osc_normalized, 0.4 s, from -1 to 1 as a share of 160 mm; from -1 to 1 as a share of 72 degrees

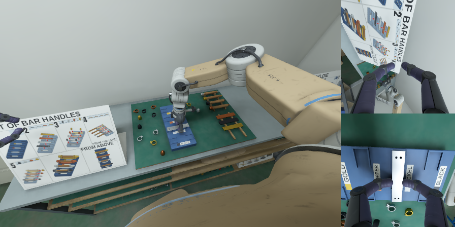R 426 -243 846, -1 -1 -100, -98 20 1, 18, tips 0 -19 130, 0 16 131. L 463 273 1130, 55 -51 -67, 77 0 64, 14, tips 0 16 146, 0 -15 147. Base. Head -26 49. Camera 89 -33 1416, 59 -29 -75, -44 -90 0

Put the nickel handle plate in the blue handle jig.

[-0.001, 0.000, -0.019, 0.000, 0.000, 0.000, 0.95, 0.000, 0.000, 0.000, 0.000, 0.018, 0.010, 0.000, 0.000, 0.000, 0.000, 0.000, 0.000, 0.78, 0.000, 0.000, 0.000, 0.000, 0.000, 0.000, 0.000, 0.000, 0.000, 0.000, 0.000]
